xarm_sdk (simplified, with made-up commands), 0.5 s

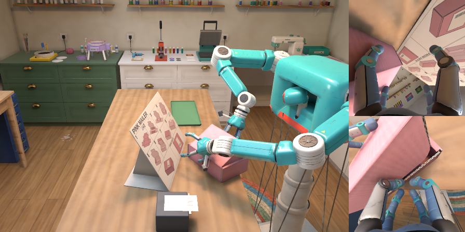R 407 -53 79, 45 20 -87, -81 -31 -49, 19, tips 0 -16 122, 17 0 123, 0 17 123, -17 0 123. L 597 -10 96, 31 -82 -47, 88 44 -19, 123, tips 0 66 123, 67 0 123, 0 -70 122, -66 0 123. Base. Camera 965 1015 773, -24 -87 -43, -97 26 1
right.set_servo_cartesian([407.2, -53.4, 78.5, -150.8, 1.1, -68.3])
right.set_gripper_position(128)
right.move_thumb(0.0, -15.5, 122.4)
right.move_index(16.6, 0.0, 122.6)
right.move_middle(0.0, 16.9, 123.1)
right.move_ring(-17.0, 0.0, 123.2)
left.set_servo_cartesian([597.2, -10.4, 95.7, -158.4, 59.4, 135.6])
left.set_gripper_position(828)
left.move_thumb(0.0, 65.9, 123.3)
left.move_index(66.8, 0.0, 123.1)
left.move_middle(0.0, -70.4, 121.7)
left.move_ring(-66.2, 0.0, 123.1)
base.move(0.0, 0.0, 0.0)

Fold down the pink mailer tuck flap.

right.set_servo_cartesian([410.7, -51.2, 83.8, -150.1, 1.0, -68.4])
right.set_gripper_position(204)
right.move_thumb(0.0, -26.5, 125.4)
right.move_index(16.9, 0.0, 122.7)
right.move_middle(0.0, 17.6, 122.6)
right.move_ring(-17.6, 0.0, 122.7)
left.set_servo_cartesian([594.4, -10.0, 79.2, -164.6, 58.6, 130.2])
left.set_gripper_position(671)
left.move_thumb(0.0, 65.8, 123.4)
left.move_index(67.4, 0.0, 123.0)
left.move_middle(0.0, -47.5, 126.1)
left.move_ring(-66.4, 0.0, 123.0)
base.move(-0.1, 0.0, 0.0)
